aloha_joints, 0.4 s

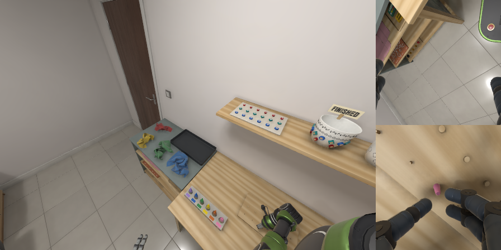R joints 56 4 71 15 -106 25, 286 -491 844, 2 -9 -100, 15 -99 9, 16, tips 0 -17 145, 12 16 147, -12 16 146. L joints -6 -56 137 0 -92 1, 166 211 1012, 48 -4 -88, -87 8 -48, 126, tips 0 75 145, 12 -74 147, -12 -74 147. Torso joints 829. Base. Camera 115 -5 1845, 76 -3 -65, -4 -100 0
[-0.104, -0.983, 2.397, 0.005, -1.610, 0.013, 1.00, 0.000, 0.075, 0.145, 0.012, -0.074, 0.147, -0.012, -0.074, 0.147, 0.984, 0.067, 1.239, 0.260, -1.857, 0.439, 0.12, 0.000, -0.017, 0.145, 0.012, 0.016, 0.147, -0.012, 0.016, 0.146, 0.829, 0.000, 0.000, 0.000]

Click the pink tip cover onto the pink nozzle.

[-0.108, -0.983, 2.397, 0.006, -1.610, 0.017, 1.00, 0.000, 0.075, 0.145, 0.012, -0.074, 0.147, -0.012, -0.074, 0.147, 0.987, 0.072, 1.227, 0.252, -1.848, 0.435, 0.12, 0.000, -0.016, 0.145, 0.012, 0.017, 0.147, -0.012, 0.015, 0.146, 0.829, 0.000, 0.000, 0.000]
